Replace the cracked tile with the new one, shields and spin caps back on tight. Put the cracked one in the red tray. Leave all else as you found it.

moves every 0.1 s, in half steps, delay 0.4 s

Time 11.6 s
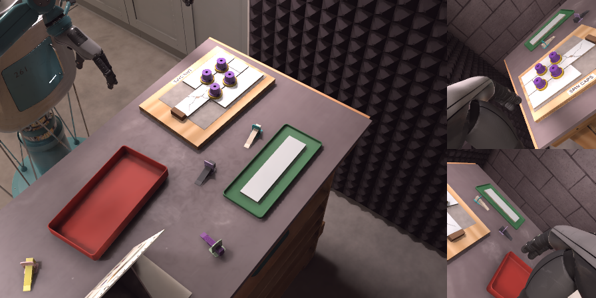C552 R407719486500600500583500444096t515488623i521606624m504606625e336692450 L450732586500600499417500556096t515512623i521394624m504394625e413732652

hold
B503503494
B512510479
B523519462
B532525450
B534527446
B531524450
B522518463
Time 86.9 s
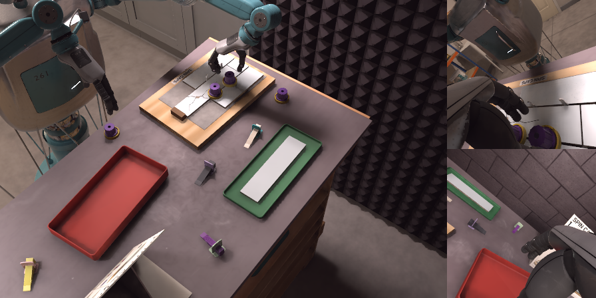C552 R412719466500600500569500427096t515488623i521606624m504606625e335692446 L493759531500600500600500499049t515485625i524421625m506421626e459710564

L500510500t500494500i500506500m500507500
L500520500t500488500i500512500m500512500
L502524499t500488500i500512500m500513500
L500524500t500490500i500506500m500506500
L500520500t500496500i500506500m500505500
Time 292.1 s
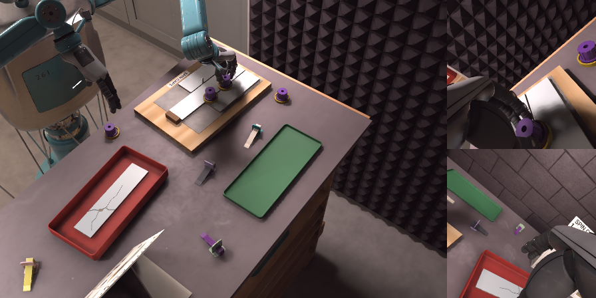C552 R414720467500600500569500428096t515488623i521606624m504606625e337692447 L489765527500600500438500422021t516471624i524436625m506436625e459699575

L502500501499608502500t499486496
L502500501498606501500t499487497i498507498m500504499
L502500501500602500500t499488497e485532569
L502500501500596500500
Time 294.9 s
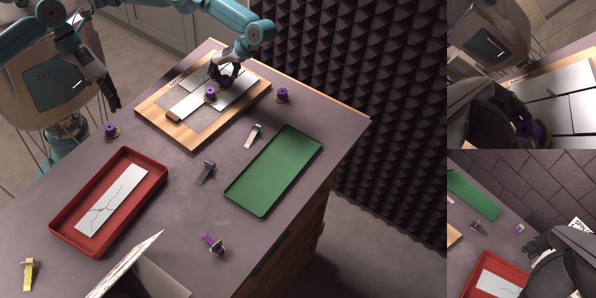C552 R414719467500600500569500428096t515488623i521606624m504606625e337691447 L490766527500600500599500486021t515472624i524436625m506436625e460715563

L500500500500472500500t500501500i500499500m500498500
L500500500500448500500t500502500i500498500m500498500
L500500500499418498500t500502500i500497500m500497500e522492604
L501500502499398498500t500503500
L501498502500390500500t500501500i500497499m500498500
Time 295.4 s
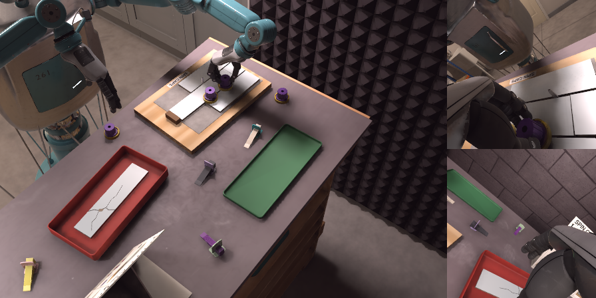C552 R414719467500600500569500428096t515488623i521606624m504606625e337691447 L490765527500600500600500490024t515473624i524434626m506435625e460715564

L500498500498390501500
L500498500498390499500m500499500
L500500500498392499500
L500500500498400501500t500501500
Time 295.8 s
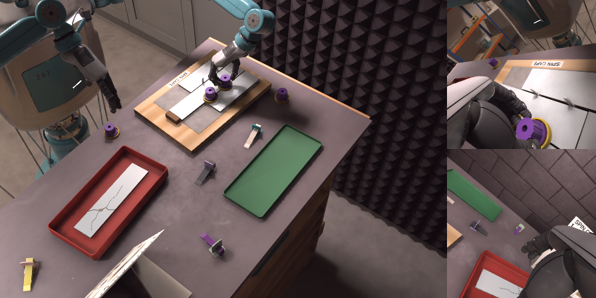C552 R414719467500600500569500428096t515488623i521606624m504606625e337691447 L490766527501600501585499552030t515476624i524431626m506431625e464713590

L500500500498408501500
L500500500498412499500e481488543
L498498501498416499500e488494529
L498498501498418501500e497508511
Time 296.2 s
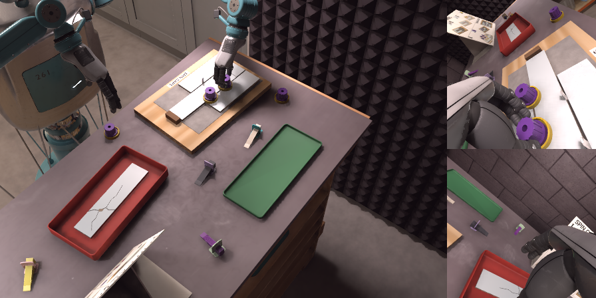C552 R414719467500600500569500428096t515488623i521606624m504606625e337691447 L490766527501600502531498595031t515476624i524430625m506430625e462713607

L502500499500414500500e505514496
L502500499499410498500e511510480
L502498499499402498500
L502498499499394498500
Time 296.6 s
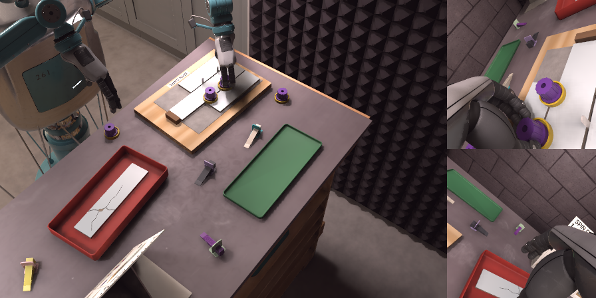C552 R414719467500600500569500428096t515488623i521606624m504606625e337691447 L489765527500600501460499592032t515477624i524430625m506430625e458712618

L501500498499390498500
L499500498500390500500e512466400
L500500500502390499500
L500500500502388499500e499474390
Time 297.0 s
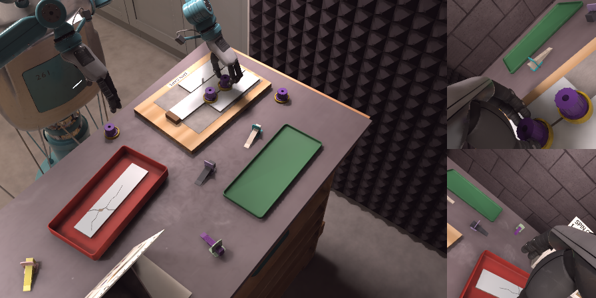C552 R414719467500600500569500428096t515488623i521606624m504606625e337691447 L489766527499600500416499554032t515477624i524430625m506430625e460713613

L500502500502388499500
L500500500502390501500e491496407
L498500501501390502500e488496408
L498500501502390499500e482496416
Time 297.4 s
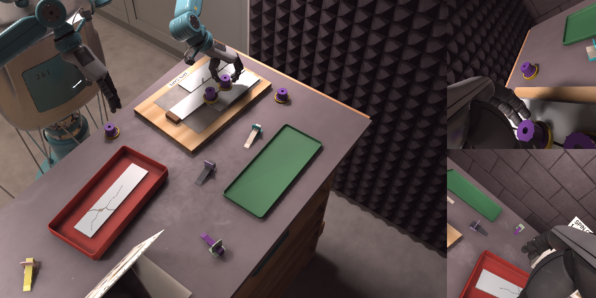C552 R414719467500600500569500428096t515488623i521606624m504606625e337691447 L490765527500600499403500477032t515477624i524430625m506430625e463707594

L499500498502390499500e482508424
L499500498500396500500e486516437
L500500500500432500500
hold
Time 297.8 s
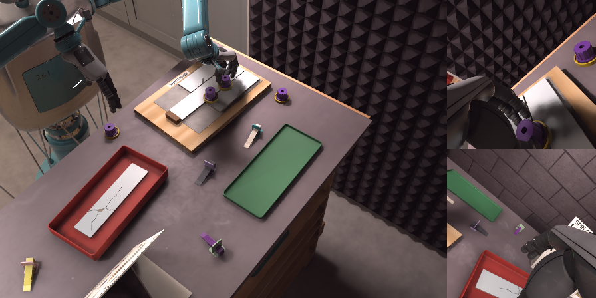C552 R414719467500600500569500428096t515488623i521606624m504606625e337691447 L490765527500600499451499413032t515477624i524430625m506430625e461705574

L500500500500496500500
hold
Lt500498500i500501500m500502500
Lt500495500i500504500m500505500
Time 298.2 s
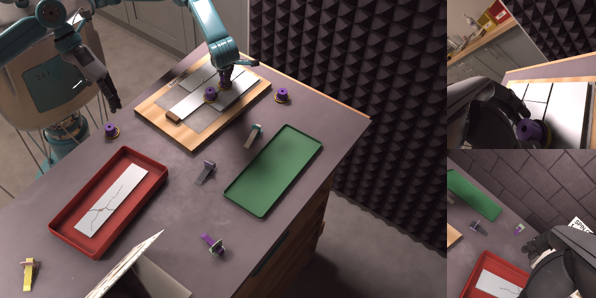C552 R414719467500600500569500428096t515488623i521606624m504606625e337691447 L490765527500600500520500402032t515477624i524430625m506430625e458708561

hold
Lt500496500i500504500m500504500
Li500501500m500502499
Lt501486496i499506498m500507497
Lt502477492i498510497m500511495
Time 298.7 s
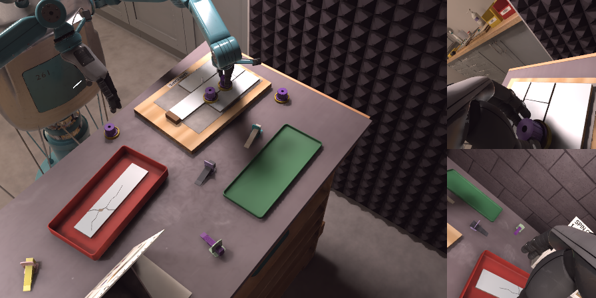C552 R414719467500600500569500428096t515488623i521606624m504606625e337691447 L490765527500600500521500402029t515475624i524431625m506432625e458708561

Lt502479493m500510496
L500498500500504500500i499509498
L501500502500526500500t502482495i499508498
L501500502500554500500t501483495m500509497
Re500500500 L501500502500582500500t501484495i499507498e504466541
L501500502500598500500t501483495
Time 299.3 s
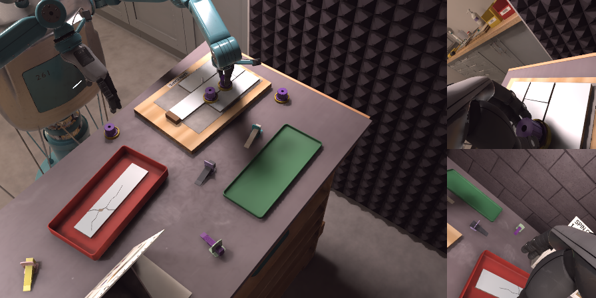C552 R414719467500600500569500428096t515488623i521606624m504606625e337691447 L490766526500600500520500402021t515471624i523435625m506435625e458708561

L502500501500606500500t501482495
L502500501500608500500t501481494i499508498e507476579
L502500501498608501500t501482494i499507498
L502500501499606502500i499506498e511512595
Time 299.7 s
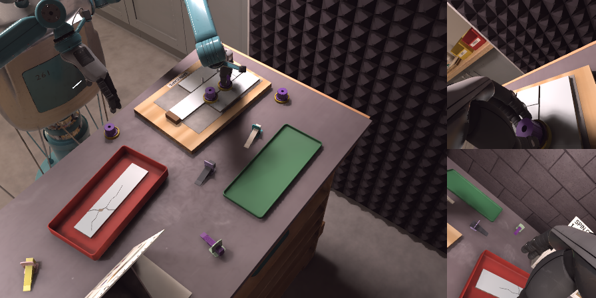C552 R414719467500600500569500428096t515488623i521606624m504606625e337691447 L489766527500600500474500403021t515471624i524435625m506436625e458704566

L502500499500606500500t501483495m499508497e514542606
L502500499500608500500t501484495
L502500501498608501500
L502500501498606501500t501483495
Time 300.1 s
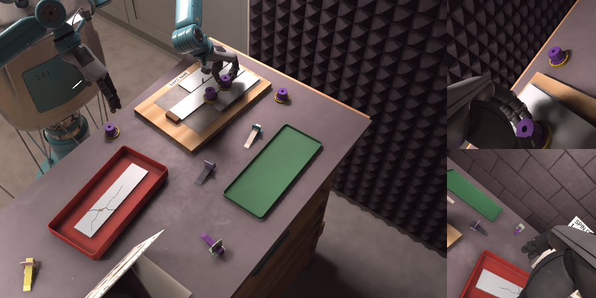C552 R414719467500600500569500428096t515488623i521606624m504606625e337692447 L489766527500600500413500451021t515471624i524436625m506436625e460699582

L502500501498604501500e484534580
L502500499501600502500
L502500499501596502500
L502500499498590501500
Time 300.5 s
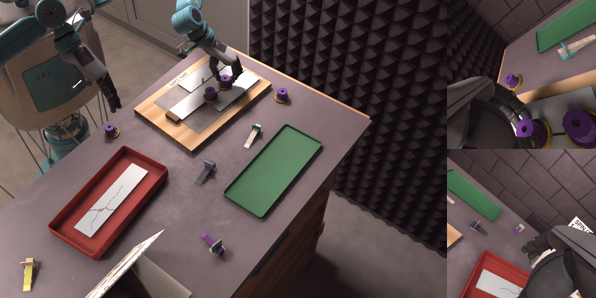C552 R414719467500600500569500428096t515488623i521606624m504606625e337691447 L489766527500600500404500528021t515471624i524435625m505436625e461707604

L502500499498588501500
L502500499498588501500
Re500500500 L502500499500590500500e515520466
L502500499500596500500
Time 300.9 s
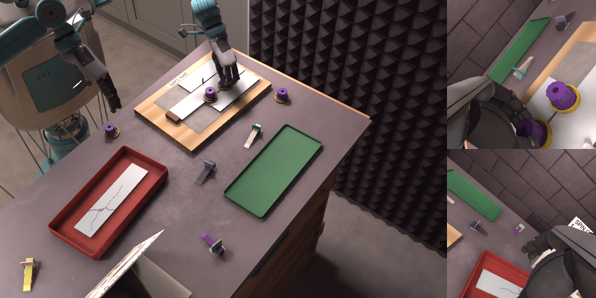C552 R414719467500600500569500428096t515488623i521606624m504606625e337691447 L489766527500600501447499585021t515471624i524435625m505436625e459713617

L502500499501604502500
L500500500501608502500
L499500498500610500500
L499500498500610500500t499483494i499508498e509500374
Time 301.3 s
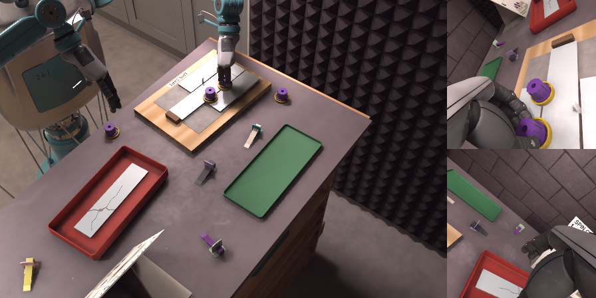C552 R414719467500600500569500428096t515488623i521606624m504606625e337691447 L490766527500600500510500600021t516471624i524435625m505436625e460717614

L498500501502608499500
L498500501502586499500t495483494m501507497e493494390
L496500501504560501500t492482494i499510497
L497498503504544499500t490482494
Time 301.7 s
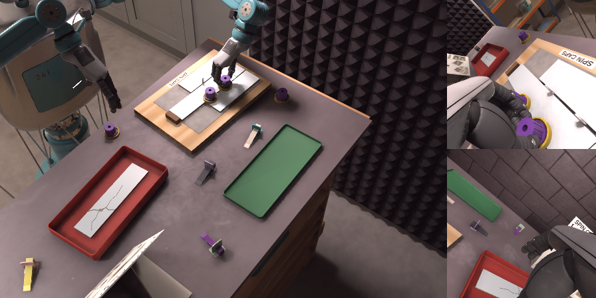C552 R414719467500600500569500428096t515488623i521606624m504606625e337691447 L490766527500600499583501555020t519471624i524434625m505437625e465719589

L497500503504540499500
L497500503504540499500e487486450
L497500505504538499500t489482494e484474453
L499500504504524499500
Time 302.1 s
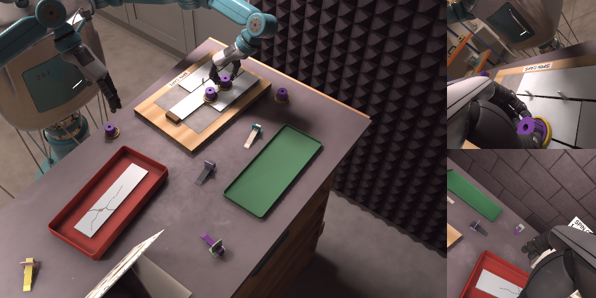C552 R414719467500600500569500428096t515488623i521606624m504606625e337691447 L490766526500600499599501513019t522470624i524434625m505438624e464719574

Lt487482494m501504499
hold
hold
L500498506t494487496i500508498m501503499
